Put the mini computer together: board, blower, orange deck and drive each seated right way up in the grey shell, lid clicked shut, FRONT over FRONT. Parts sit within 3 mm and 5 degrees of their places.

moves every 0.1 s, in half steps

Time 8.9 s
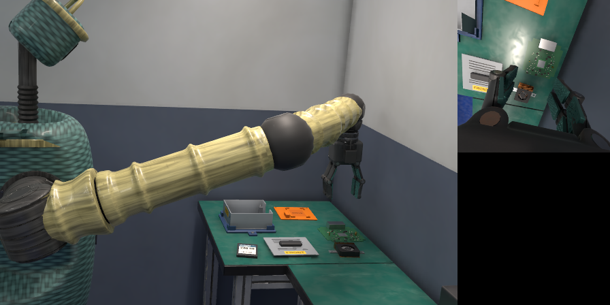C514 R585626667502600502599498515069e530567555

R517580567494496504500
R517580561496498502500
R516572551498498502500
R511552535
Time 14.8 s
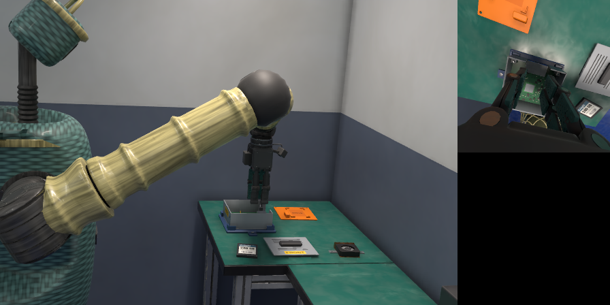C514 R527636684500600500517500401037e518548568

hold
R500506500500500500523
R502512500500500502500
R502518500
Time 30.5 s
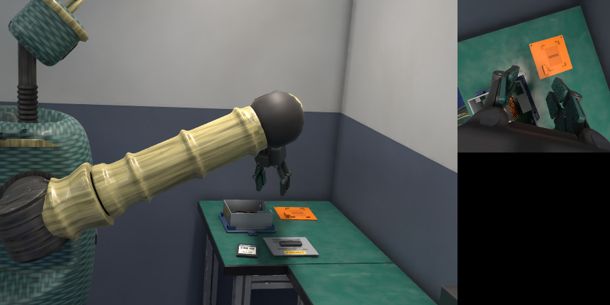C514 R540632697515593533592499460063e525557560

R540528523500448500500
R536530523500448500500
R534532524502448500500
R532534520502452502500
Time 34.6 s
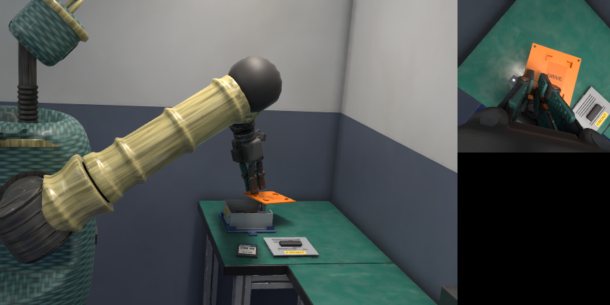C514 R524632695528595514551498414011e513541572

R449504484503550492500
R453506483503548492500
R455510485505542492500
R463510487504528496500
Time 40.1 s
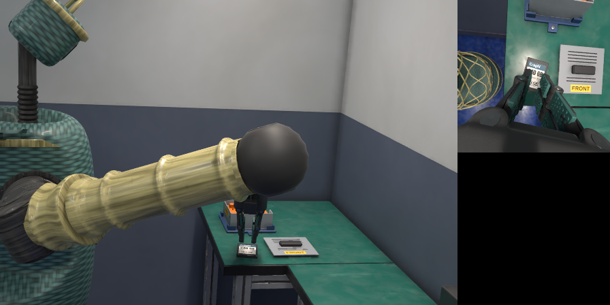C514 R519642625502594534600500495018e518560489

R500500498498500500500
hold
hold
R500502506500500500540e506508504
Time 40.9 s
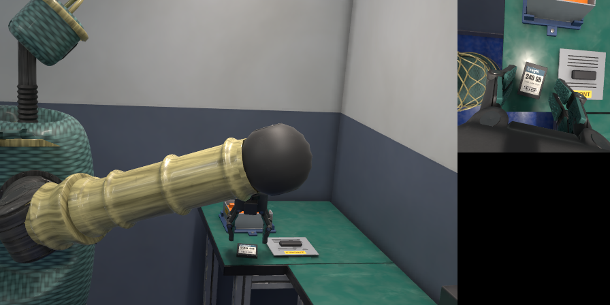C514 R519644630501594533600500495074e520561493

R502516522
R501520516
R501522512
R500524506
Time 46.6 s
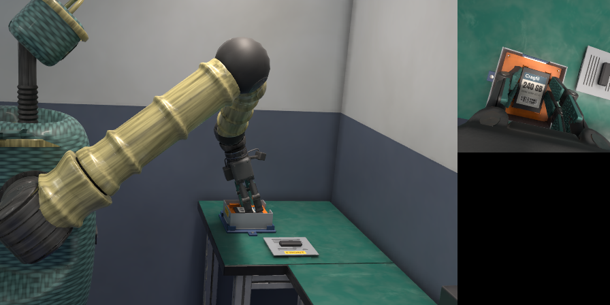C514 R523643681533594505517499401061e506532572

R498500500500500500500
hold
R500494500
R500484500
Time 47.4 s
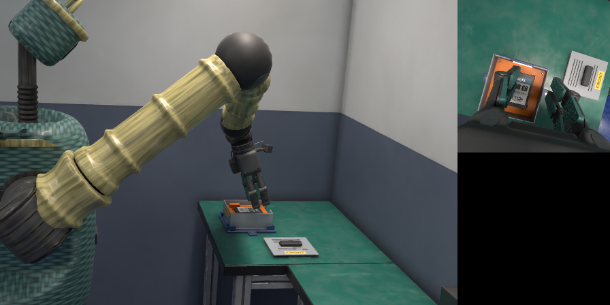C514 R528635673533594508517502402060e507529562

R550500422506498502500
R552510420504500502500
R552512422
R552514422498500498500
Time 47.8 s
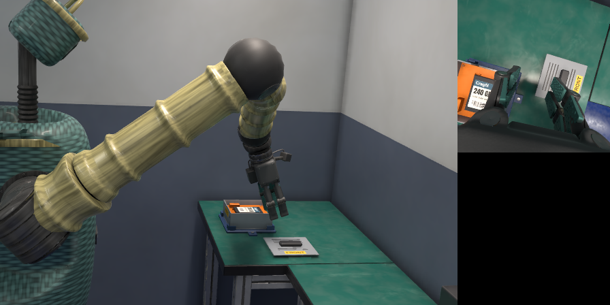C514 R540637657532594511518505402060e511531544

R551518424494502496500
R545520430492502497500
R536516443492502499500
R525512462
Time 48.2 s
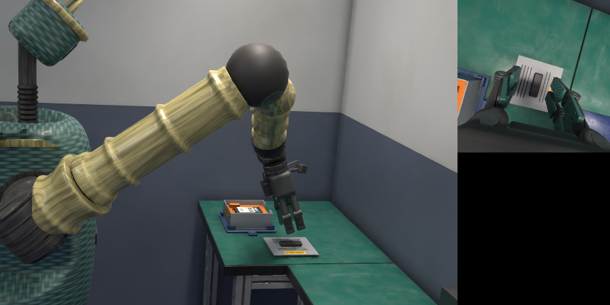C514 R549640643534594506517500401060e512532533

R514508479
hold
hold
hold
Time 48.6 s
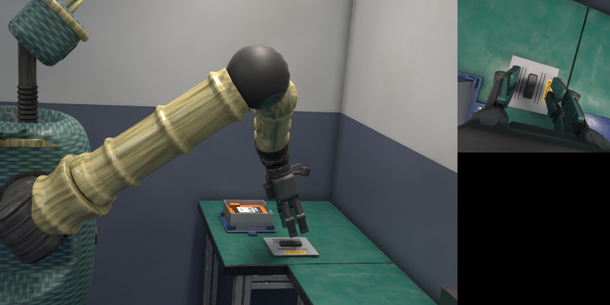C514 R550641641534594506517500401060e513533531

hold
R500506502500500500484
R500512502
R500520502
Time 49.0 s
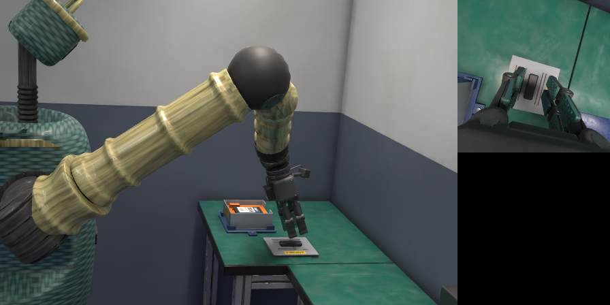C514 R550643641534594506517500401044e513533532

R500526502
R500528500
R500526500
R500520500
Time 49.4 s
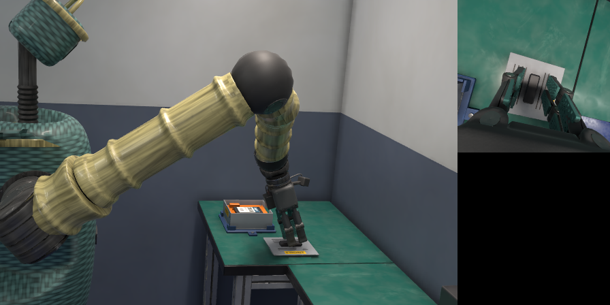C514 R550649641534594506517500401044e515536534

R500512500
hold
hold
hold
R500500502500500500466
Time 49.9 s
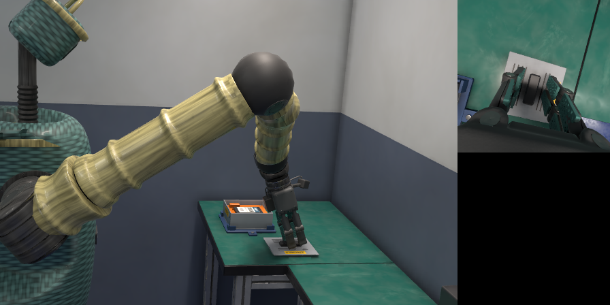C514 R550650641534594506517500401044e515536534

hold
hold
hold
hold
hold
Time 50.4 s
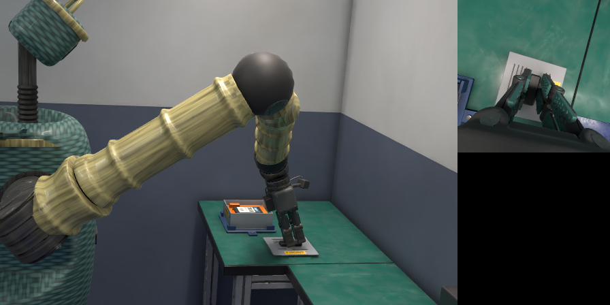C514 R550650641534594506517500401021e515536535

R500492500
R500480500
R494460506500510502500
R485442519502526506500
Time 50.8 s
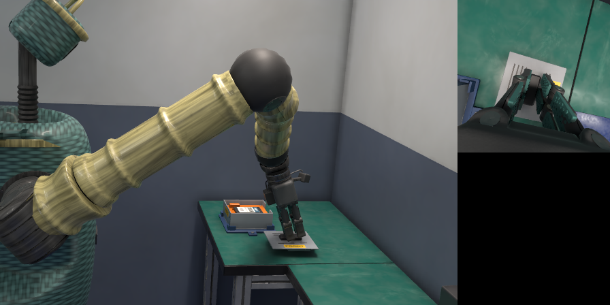C514 R549644642533594504512501401021e514534534

R476438532503540508500
R473454538501548510500
R471468542501552510500
R469478544501554508500
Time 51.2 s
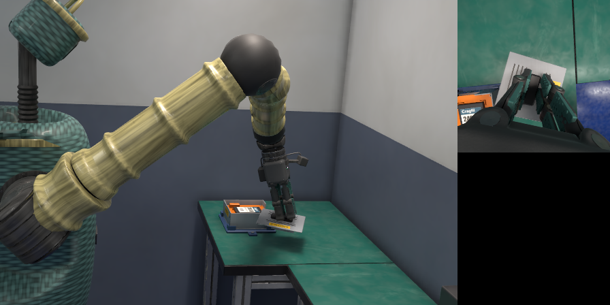C514 R544635651526596495475501403021e510529544

R467482545498554506500
R465486547498554504500
R465490549496554502500
R465494547496554502500
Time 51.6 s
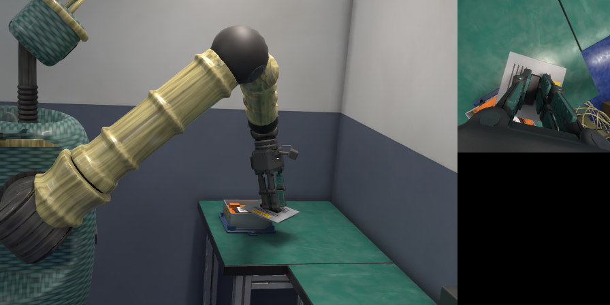C514 R536632660519597483438498421021e504526561

R465496547496554500500
R465498547494552498500
R465500549492552497500
R465502549492554495500
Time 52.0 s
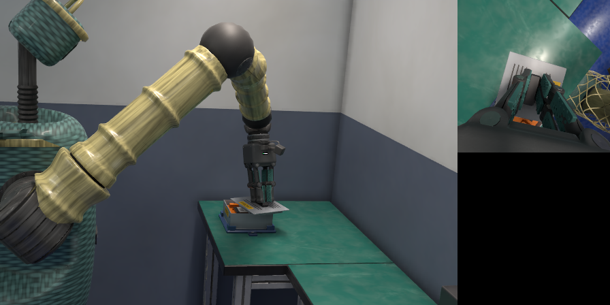C514 R529632671511596473412496452021e498525578

R465504547492552495500
R467504545492546495500
R473506540494534494500
R478506534496520496500
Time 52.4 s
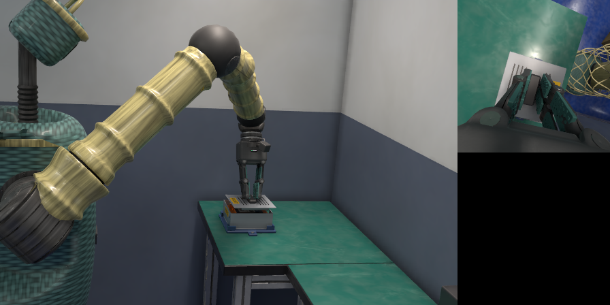C514 R522633680505593465402498481021e492528594

R485504519
R492502507
R498500500502500500500
hold
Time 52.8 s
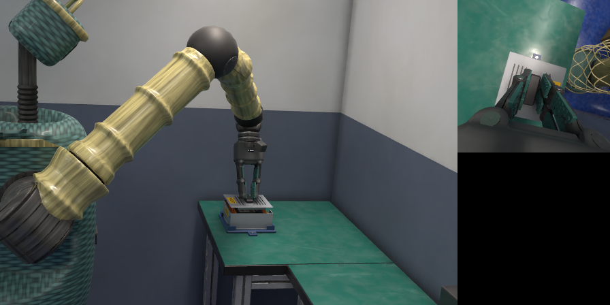C514 R521634681505593465402499482021e491528596

hold
R502500500
R502504500500502500500
R502506500502504500500
R502508500
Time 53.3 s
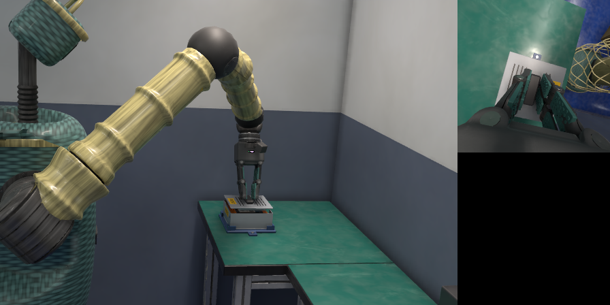C514 R521635682505594465401499484021e491529596

R502510498
R500512498
R500510500
R500506500
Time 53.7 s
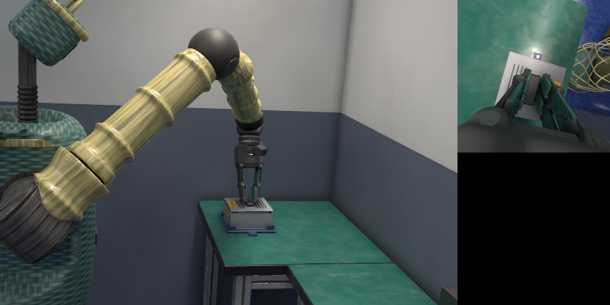C514 R521636681505594465401499484021e491529597

R500506500
hold
hold
R500502500
R500498500
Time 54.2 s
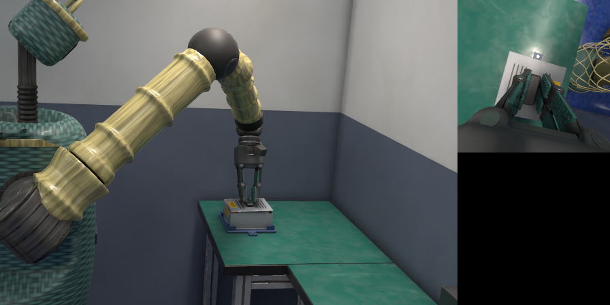C514 R521637681505594465401499484021e491529597

R500494500
R500488500
R500488500
R500492500
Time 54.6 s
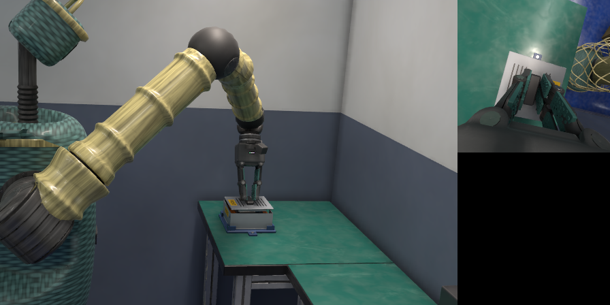C514 R521635681504594466401499484021e491529596

hold
hold
hold
R500500500500500502500
R500502500502500504500
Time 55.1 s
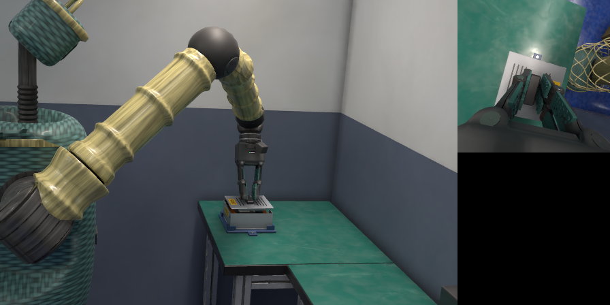C514 R521635681504594465401498484021e491529596

R500506500502500504500
R500508500
R500508502500500502500
R498508502
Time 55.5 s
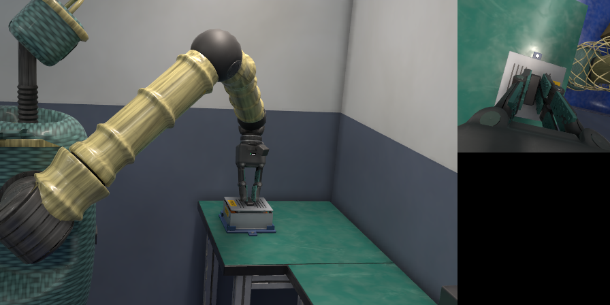C514 R521636682502594466401496484021e493530595

R500506500
R500504500
hold
hold
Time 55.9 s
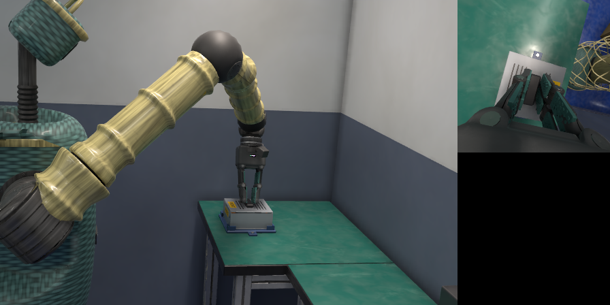C514 R521637682502594466401496484021e493531596

R500506500
R500510500
R500514500
R500518500
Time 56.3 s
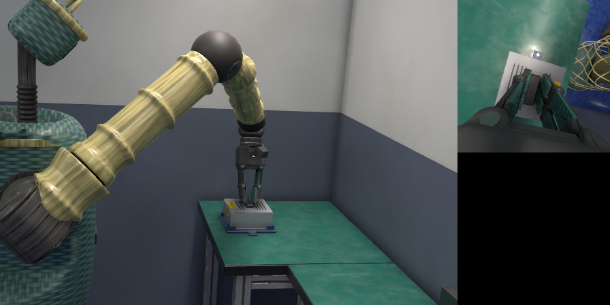C514 R521638681502594467401496484021e493531596

R500522500
R500524500
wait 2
R500518500
R500510500
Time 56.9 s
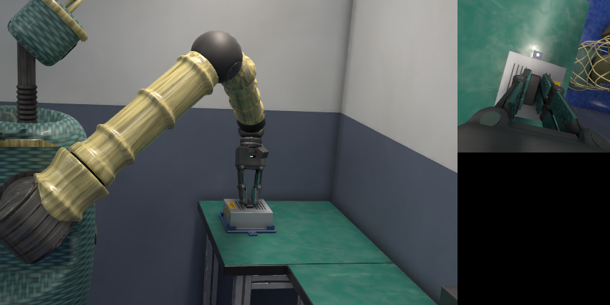C514 R521638681502594467401497484021e493531596

R500504500
R500498500
R500494500
R500492500
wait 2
R500498500500500500500
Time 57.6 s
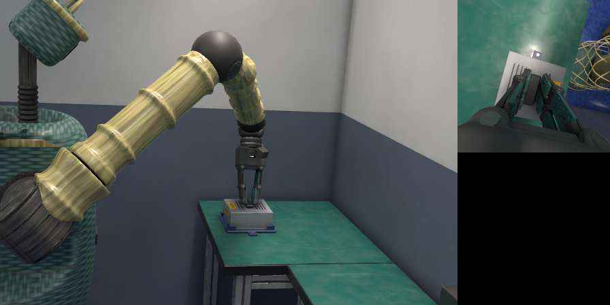C514 R521638681502594467401497484021e493530595

hold
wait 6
R500500500500500500540
R500500500500500500540
R500500500500500500540
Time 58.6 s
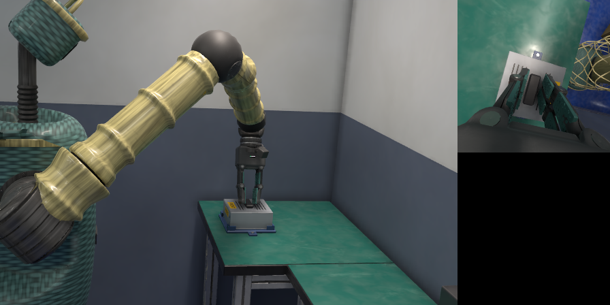C514 R521638681502594467401497484040e493530596

R500502500500500500531
hold
hold
R500494500
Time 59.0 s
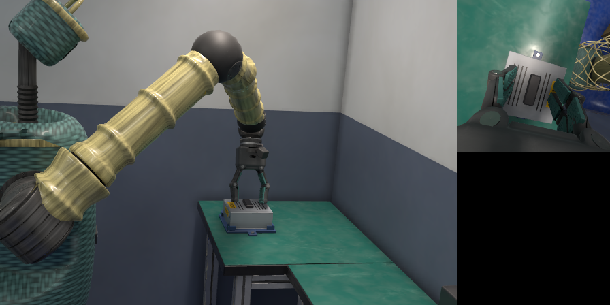C514 R521638681502594467401497484070e493530596

R500478500
R498460498
R493440492
R489426485
